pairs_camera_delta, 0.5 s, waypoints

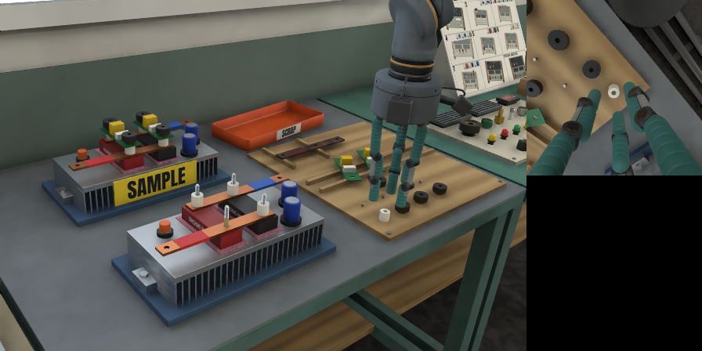R 209 28 933, -5 89 44, 63 38 -68, 35. Camera 494, 6 -89 -45

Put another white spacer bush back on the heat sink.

position x=-2 y=+30 z=+15 rotation rx=+0.2 ry=+0.4 rz=+0.3 grip=-5
